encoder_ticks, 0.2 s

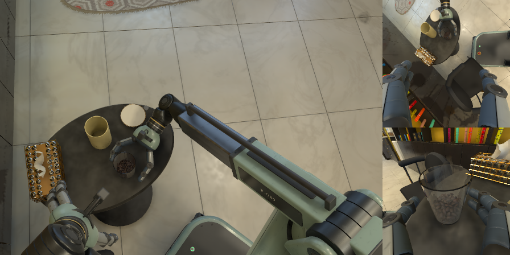R joints 15 57 220 65 -91 -36, 569 -76 767, -1 94 -34, 100 1 0, 95, tips 0 -62 146, 12 50 146, -12 50 146. L joints 1 115 11 15 -103 0, 490 114 1152, 21 -25 -94, -97 5 -23, 126, tips 0 75 145, 12 -74 147, -12 -74 147. Torso joints 688. Camera 337 112 1880, 12 -36 -93, -80 -58 12
2214,2699,220,2790,1012,1643,95,0,-62,146,12,50,146,-12,50,146,2057,3362,11,2219,880,2046,126,0,75,145,12,-74,147,-12,-74,147,688

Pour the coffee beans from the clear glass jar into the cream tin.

2200,2693,220,2798,1026,1643,90,0,-62,146,12,45,146,-12,45,146,2057,3362,11,2219,880,2046,126,0,75,145,12,-74,147,-12,-74,147,688
